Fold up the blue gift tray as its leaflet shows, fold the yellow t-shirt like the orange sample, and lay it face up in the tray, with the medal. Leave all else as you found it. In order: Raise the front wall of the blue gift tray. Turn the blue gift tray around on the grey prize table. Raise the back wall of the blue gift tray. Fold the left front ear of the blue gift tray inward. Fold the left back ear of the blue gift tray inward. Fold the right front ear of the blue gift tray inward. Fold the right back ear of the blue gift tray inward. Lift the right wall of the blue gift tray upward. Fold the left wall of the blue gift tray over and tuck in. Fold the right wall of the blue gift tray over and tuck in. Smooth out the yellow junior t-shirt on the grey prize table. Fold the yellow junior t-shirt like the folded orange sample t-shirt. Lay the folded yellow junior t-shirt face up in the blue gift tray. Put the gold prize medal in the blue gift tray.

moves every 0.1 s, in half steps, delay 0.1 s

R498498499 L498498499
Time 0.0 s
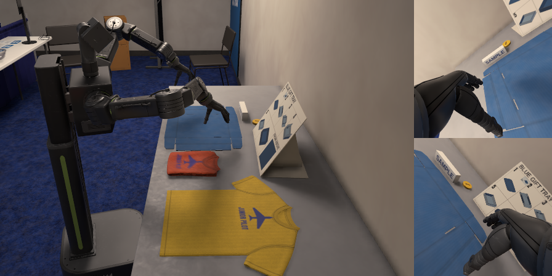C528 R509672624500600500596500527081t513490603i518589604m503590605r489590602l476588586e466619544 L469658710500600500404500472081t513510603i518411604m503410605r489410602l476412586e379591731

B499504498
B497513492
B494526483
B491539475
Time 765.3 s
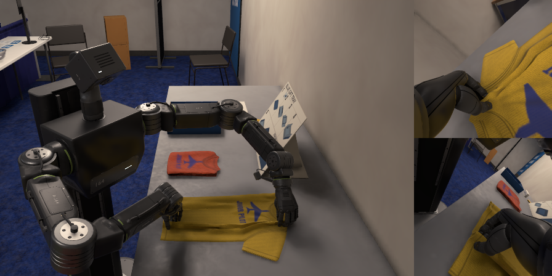C528 R467698479500600500498500600008t512526605i517546606m503547605r490549602l477548592e424645399 L559698481500600500487500599004t513471605i518455606m503454606r489454602l477451592e520638565

Rt501508499i500494498m500495500r500495500l500494500 L498506506t500492499m500506499r500505500l500506500
Rt501505499m500495500r500495500l500495500 Lt500495499i500503499r500505500l500505500
R499506502t501511497m500498499r500494500 Lt502479493i498510496m501505497
Rt503526489i499488495m501495496 Lt504466483i497518491m501509495
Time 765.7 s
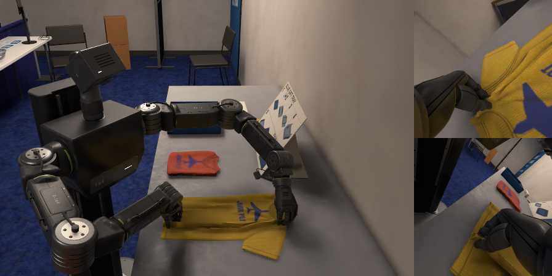C528 R467698480500600500498500600001t512529606i518542605m503542606r490543602l476541592e425644399 L559698481500600500487500599000t513470606i518458605m503457606r489460603l476458592e520638566

Rt506538479i498481490m501491494 L499506502t506457474i497524487m501512493
Rt506541475i496479488m501489493 Lt507458474
Ri495480489
hold
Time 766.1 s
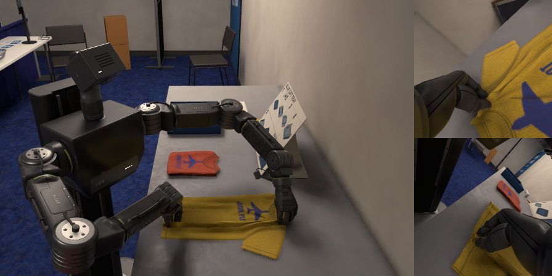C528 R467698480500600500498500600000t512532605i518542605m504542605r490538602l477540592e425645399 L559698482500600500487500599000t513468606i518458606m505458606r489462602l477460592e520638566

Ri497478488
Rm501488494
hold
hold
R499492502 L499492504
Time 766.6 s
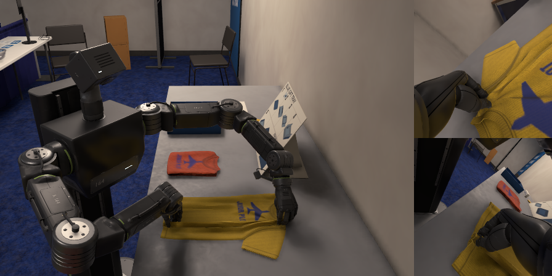C528 R467698480500600500498500600000t511532605i518542605m502542605r490538602l477540592e425645399 L559698482500600500487500599000t513468606i518458606m505458606r489462602l477460592e520638566

R499478504 L498480509
R498466509 L498468512
R498460512 L497462513
R497462516 L496460515
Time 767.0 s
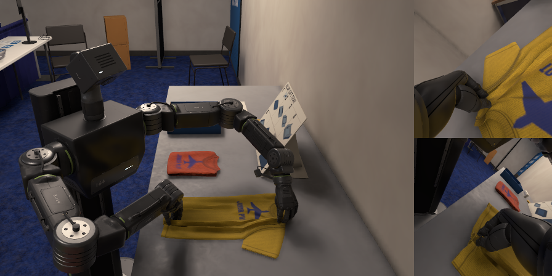C528 R468695481500600500498500600000t511533605i518542605m502542605r490538602l477540592e425642399 L560695483500600500487500599000t513467605i518458606m505458606r489462602l477460592e519637568

R497466519 L496464520
R496468523 L496466523
R498468524 L498466524
R495468525 L496466523
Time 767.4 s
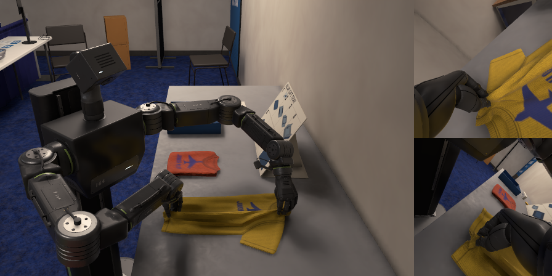C528 R467689483500600500498500600000t511533605i518542605m502542605r490538602l477540592e427640401 L560690486500600500487500599000t513466605i518458606m505458606r489462602l477460592e519636571

R496468523 L496468523t506461475
R496468523e515476510 L496468523
R496470523 L496468523
R497480516 L497478516
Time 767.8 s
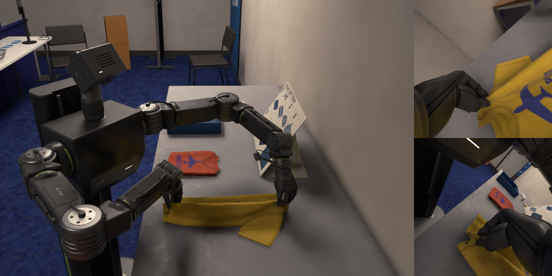C528 R467684488500600500498500600000t511533605i518542605m502542605r490538602l477540592e430637403 L559684490500600500487500599000t512465605i518458606m505457606r489462602l477460592e517634575

L498488509
hold
hold
hold
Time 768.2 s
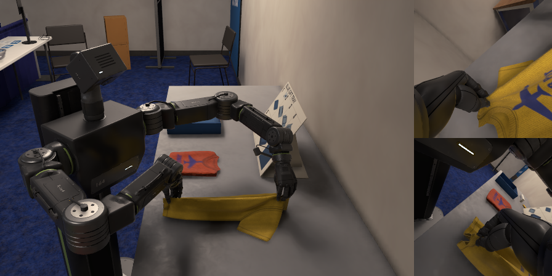C528 R467681490500600500498500600000t511533605i518542605m502542605r490538602l477540592e431635404 L559682492500600500487500599000t512465605i518458605m505457606r489462602l477460592e516634576

hold
hold
R497498500
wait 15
R497490510 L497488510
R496480520 L496478520
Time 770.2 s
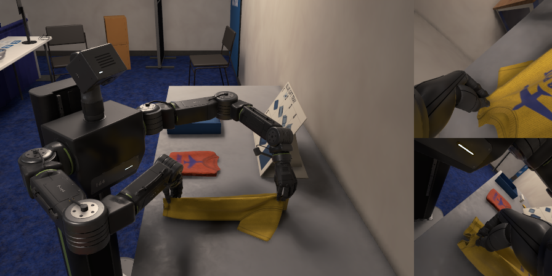C528 R467681490500600500498500600000t511533605i518542605m502542605r490538602l477540592e431635404 L559682492500600500487500599000t511465605i518458605m505457606r489462602l477460592e516634576

R496474530 L497470529
R496472533 L497470532
R497472532 L496470530
R497472529 L496470530
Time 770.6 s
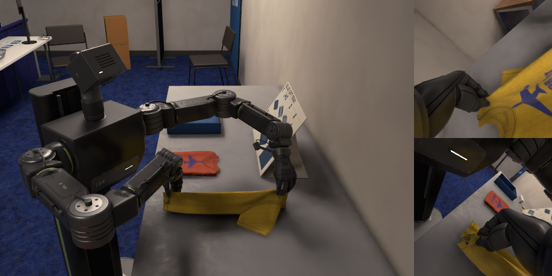C528 R467677495500600500498500600000t511533605i518542605m502542605r490538602l477540592e435631407 L559677497500600500487500599000t511465605i518458605m505457606r489462602l477460592e514633581

R496472530 L496470530e489490519
R496470530 L496470530e489490519
R497470532 L496470530e489488517
R497472532502498501500 L496470530
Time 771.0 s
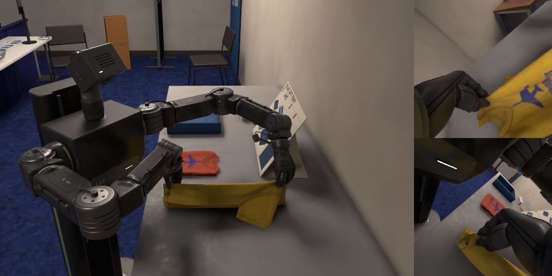C528 R467672500500600500498500600000t511533605i518542605m502542605r490538602l477540592e438628411 L559672502500600500487500599000t511465605i518458605m505457606r489462602l477460592e512631584

R496472530 L499470530
R496472530 L499470530
R496472530 L496470530
R496472530 L496470530
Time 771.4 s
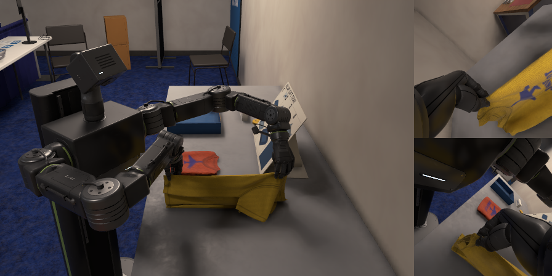C528 R467668505499600500497500600000t511533605i518542605m502542605r490538602l477540592e440626414 L559668507500600500487500599000t511465605i518458605m505457606r489462602l477460592e511630587

R497472532e517474527 L496470530501500498500
R497474529e513476521 L497472529
R496482520e510484516 L496480520
R497490510
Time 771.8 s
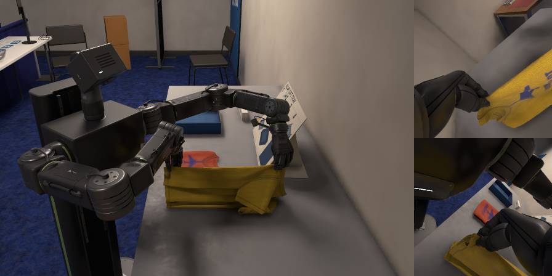C528 R467663510499600500497500600000t511533605i518542605m502542605r490538602l477540592e443622418 L559663512501600500487500599000t511465605i518458605m505457606r489462602l477460592e509630590

hold
hold
hold
hold
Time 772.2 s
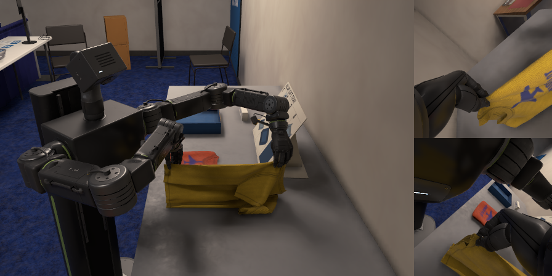C528 R467662512499600500497500600000t511533605i518542605m502542605r490538602l477540592e444622419 L559662513500600500487500599000t511465605i518458605m505457606r489462602l477460592e508629591

hold
hold
hold
hold
hold
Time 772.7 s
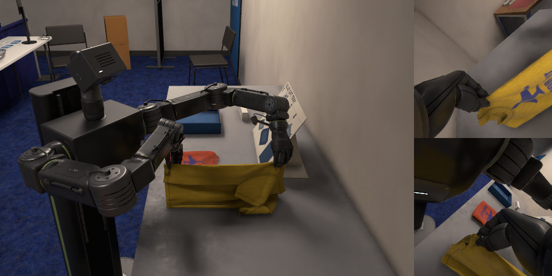C528 R467662512499600500497500600000t511533605i518542605m502542605r490538602l477540592e444622419 L559662514500600500487500599000t511465605i518458605m505457606r489462602l477460592e508629591

hold
hold
R496492505500502497500 L499490504
R495490506 L499486507499500502500
R496498499 L497494500
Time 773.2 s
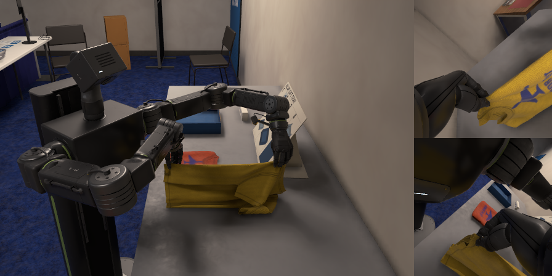C528 R467662512500600500498500600000t511533605i518542605m502542605r490538602l477540592e444621419 L559662514500600500487500599000t511465605i518458605m505457606r489462602l477460592e508629591

R496510486 L497508487
R498520477 L498520477
R499524473 L498524475
R498526475 L498524475
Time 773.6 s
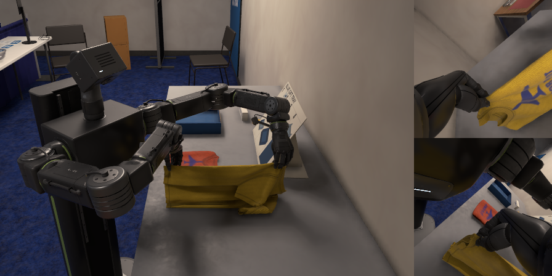C528 R467663510501600500498500600000t511533605i518542605m502542605r490538602l477540592e443622418 L559663512499600500487500599000t511465605i518458605m505457606r489462602l477460592e509629590

R498524475 L496524476
R496524476 L498524475
R498524475 L498524475
R498526475 L498524475
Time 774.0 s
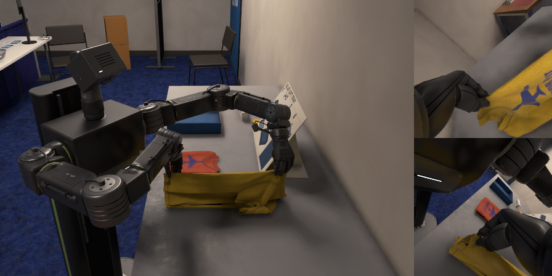C528 R467668505501600500498500600000t511533605i518542605m502542605r490538602l477540592e440626413 L559668507499600500487500599000t511465605i518458605m505457606r489462602l477460592e511630587

R498526475 L498524475
R498524475 L498522475
R496524476 L496524476
R498524475 L496524476
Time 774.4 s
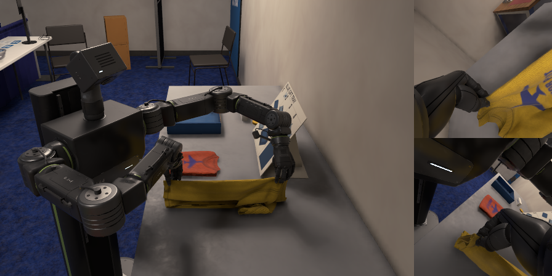C528 R467672501501600500498500600000t511533605i518542605m502542605r490538602l477540592e439629411 L559672503499600500487500599000t511465605i518458605m505457606r489462602l477460592e512631585

R498526475 L498524475
R498524475 L498522475
R496524476e486512486 L498524475
R496524476e484510484 L498522475
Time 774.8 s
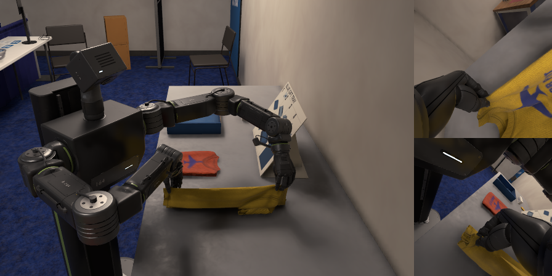C528 R467677497500600500498500600000t511533605i518542606m502542605r490538602l477540592e436632408 L559677499499600500487500599000t511465605i518458605m505457606r489462602l477460592e514631582

R498526475 L498524475
R498526475 L496524476
R498524475 L498524475
R496524473 L498522475
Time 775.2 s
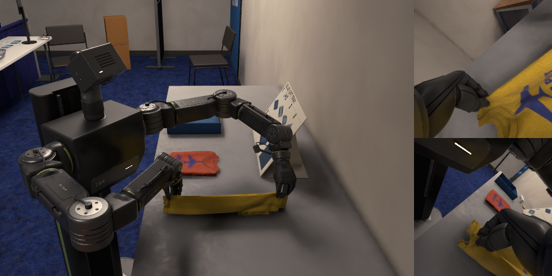C528 R467682492500600500498500600000t511533605i518542606m502542605r490538602l477540592e433634405 L559681495499600500487500599000t511465605i518458605m505457606r489462602l477460592e515633579

R496524473 L498522475
R498524475 L498522475
R498524475 L498522475
R498524475 L498522475
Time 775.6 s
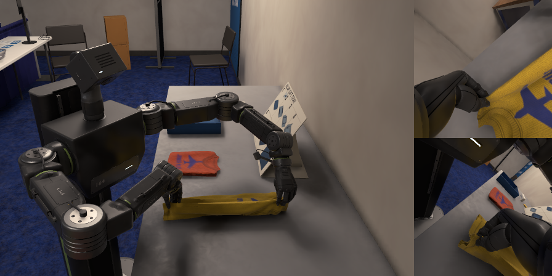C528 R467687487501600500498500600000t511533605i518542606m502542605r490538602l477540592e429638402 L559686490499600500487500599000t511465605i518458605m505457606r489462602l477460592e517634574

R498524475 L499522473
R498524475 L499522473
R498524475 L496522473
R498524475 L498524475
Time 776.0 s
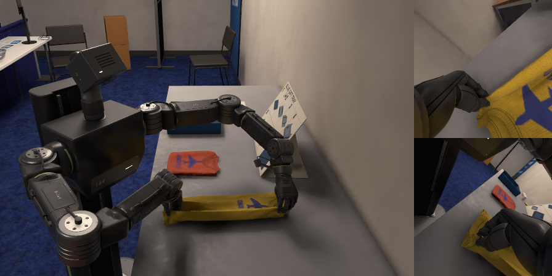C528 R467691483500600500498500600000t511533605i518542606m502542605r490538602l477540592e426641400 L560690485499600500487500599000t511465605i518458605m505457606r489462602l477460592e519636570

R498524475 L498522475
R499524473 L498522475
R498522475 L498520475
R497516482 L497514482
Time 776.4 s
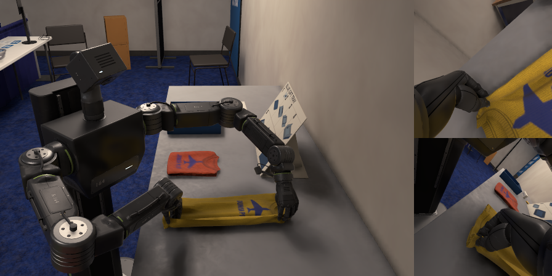C528 R467695478501600500498500600000t511533605i518542606m502542605r490538602l477540592e423644398 L560695481499600500487500599000t511465605i518458605m505457606r489462602l477460592e520637566

hold
hold
hold
R497498500499500502500t507538477i497478488m502489494 L497500500t507463476i496523487r500499500
R498498499t505527486i498488494m502497497r499507501l498506501 L498500499t505474486i498513493m499504496r500493501l498495501
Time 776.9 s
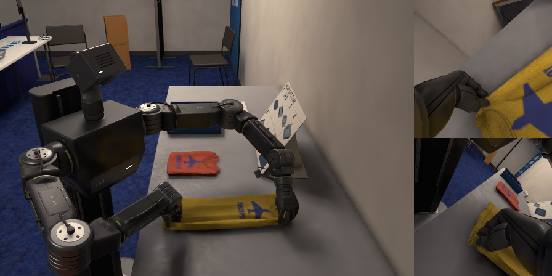C528 R467696477501600500498500600000t511533605i518542606m502542605r490538602l477540592e423644398 L560696479500600500487500599000t511465605i518458605m505457606r489462602l477460592e520638565

R500498497t502502497i500507500m501511500r499517501l497519502 L498500496501500498500t502500498i499494500m498489500r498481502l498483501
R498498496t500484500i498519501m500517500r499523500l499524500 L497498495t501520500i500482500m499482500r499475501l499476500
R498496493t500478500i495522499m499515499r500516500l501517499 L497496495t502524500i500479499m500485499r500480500l501482499
Rt500478501i497518499m499514500r501508499l502510498 L497494495t501521500i500481499m500487499r502491498
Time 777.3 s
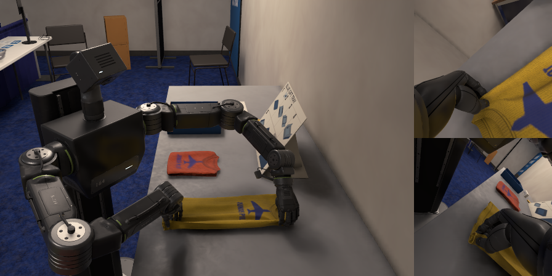C528 R467696477500600500498500600015t513527604i519554606m504555606r488557603l474560594e422644398 L560696479500600500487500599015t512473604i518447606m503444606r488441604l475441593e521638564

R498494493t500491500i499508499m500507500r501506499l502505499e498494499 L498492493t500508500i500492500r502497498l502495499
R498494493t500498500i500502500e498494499 L498492493m500497500r501499499
R496492492t500501500i500499500e497492497 L498490493
R498490493t500501500 L498488493t500499500
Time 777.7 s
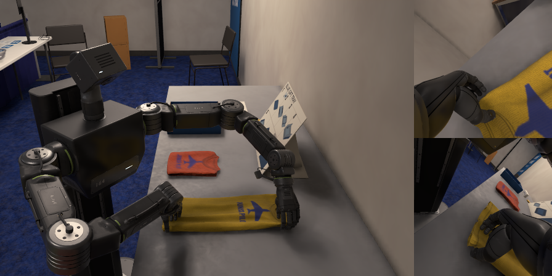C528 R467695476500600500498500600040t513513604i517566605m504564605r489565602l477567592e422643397 L560695478500600500487500599040t512487604i518435605m503435605r490435602l477434592e521637563

R497484495 L498482493
R498476496 L498476496
R497466497 L496466499e501484498
R497456500 L495456503e501480506
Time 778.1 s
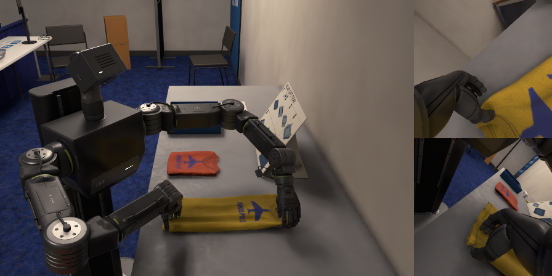C528 R467692475500600500498500600039t513514604i517565605m504564605r489565602l477567592e421641397 L560692477500600500487500599039t513486604i518435605m503436605r490435602l477433592e521636563

R503442497e501482498 L491444511e497474513
R510432491e501466498 L485436521500498500500
R521428478500510500500 L476428535500492500500
R530426467500522500500 L469426547500484500500
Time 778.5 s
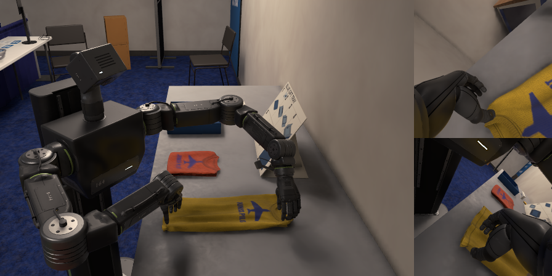C528 R468684474500600500498500600039t513514604i517565605m504564605r489565602l477567592e421638397 L559684478500600500487500599038t513486604i518435605m503436605r490435602l477433592e520632566

R537432458500534500500 L460432558500478500500
R542438449500538500500 L453438565500474500500
R547446440500540500500 L450446570500472500500
R545454436500538500500e481474492 L451454566500472503500
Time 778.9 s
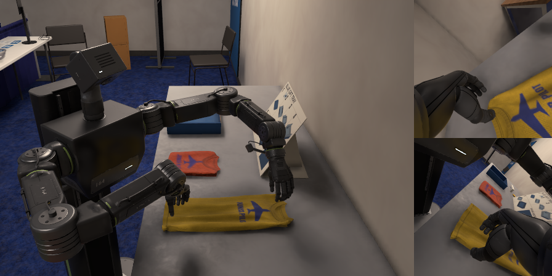C528 R475672468500600500515500599039t513514604i517565605m504564605r489565602l477567592e419631395 L553672488501600500476500597038t513486604i518435605m503436605r490435602l477433592e516628577

R531468453500528500500e482478493 L464470546500480503500
R515484476 L481484523
R504496493
hold
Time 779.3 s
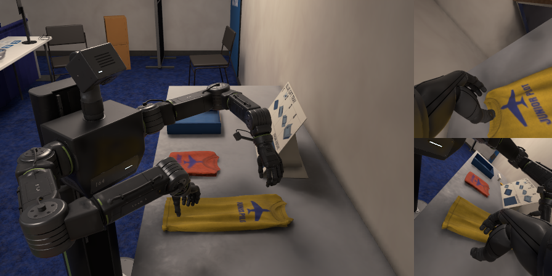C528 R481666459499600500532500595039t513514604i517565605m504564605r489565602l477567592e416627394 L547666496500600500463501593038t513486604i518435605m503436605r490435602l477433592e510628587

hold
hold
R496498499 L496498499
R495498496 L497498495 B500500502
R494500495498502499500 L496498492500502500500 B500500504
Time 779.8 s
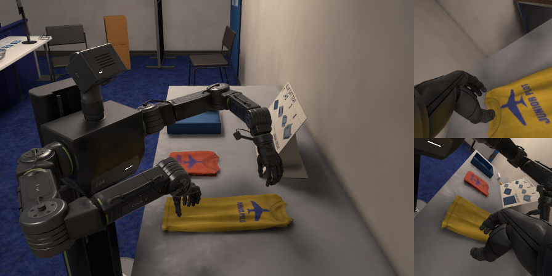C528 R481666459499600500532500595039t513514604i517565605m504564605r489565602l477567592e416627394 L547666497500600500463500593038t513486604i518435605m503436605r490435602l477433592e510628587

R494500495 L496498489 B500500505
R494500492500504500500 L496498486500504500500 B500500506
R491498490 L495498481 B499499507
R489498488500504500500 L495498478501504498500 B499499509
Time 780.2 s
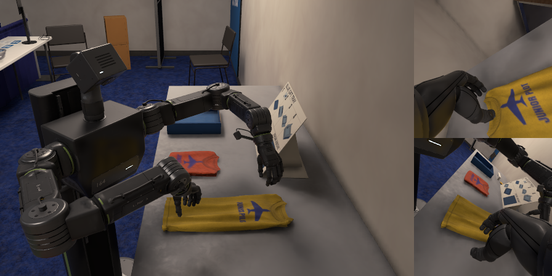C528 R482666459499600500532501595039t513514604i517565605m504564605r489565602l477567592e416627393 L547666497500600500463500593038t513486604i518435605m503436605r490435602l477433592e510628587

R487498487501504498500 L493498474501506498500 B500500510
R487498484500506500500 L495498472498506499500 B500500511
R488500483500506500500 L497500469498506499500 B499499513
R487500481500508500500 L495498465500506500500 B499499514
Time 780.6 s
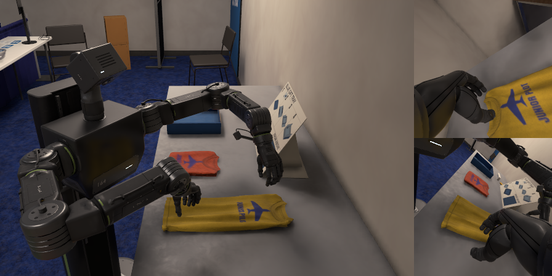C528 R481666459500600500532500595039t513514604i517565605m504564605r489565602l477567592e417627393 L547666497500600500463500593038t513486604i518435605m503436605r490435602l477433592e510628587

R484498479500508500500 L492496462500508500500 B500500515
R482500477500508500500 L492498460500508500500 B500500516
R485500477500508500500 L495500456500508500500 B499499517
R484500476500508500500 L493498455500510500500 B499499518
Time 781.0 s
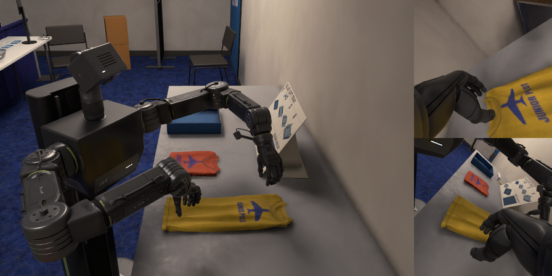C528 R482666459500600500532500595039t513514604i517565605m504564605r489565602l477567592e418627391 L547666497500600500463500593038t513486604i518435605m503436605r490435602l477433592e509627587

R481498473500510500500 L491496451498510499500 B499499519
R479498472500510500500 L493498450498510499500e519488458 B499499520
R479498472500510500500 L492500447498510499500 B499499521
R477498471500510500500 L494498445500510500500 B499499522
